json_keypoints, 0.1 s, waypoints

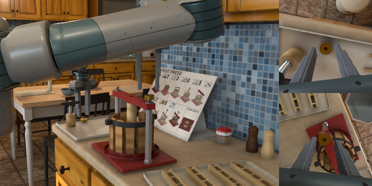R 543 -79 275, 0 0 -100, -81 58 0, 44. L 561 534 49, 0 0 -100, 94 33 0, 44. Base. Camera -26 -955 443, 51 84 -18, 85 -52 1
{"right": {"points": [543.3, -78.4, 395.1, 569.4, -97.3, 275.2, 517.5, -60.0, 275.0]}, "left": {"points": [561.2, 534.2, 168.8, 591.6, 544.5, 48.9, 531.1, 523.4, 48.8]}, "base": [0.0, 0.0, 0.000]}

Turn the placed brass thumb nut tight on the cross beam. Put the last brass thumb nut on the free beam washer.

{"right": {"points": [544.2, -80.7, 394.3, 570.2, -99.7, 274.3, 518.3, -62.3, 274.2]}, "left": {"points": [561.9, 531.9, 169.3, 592.3, 541.8, 49.3, 531.6, 521.1, 49.4]}, "base": [0.2, 0.8, 0.000]}
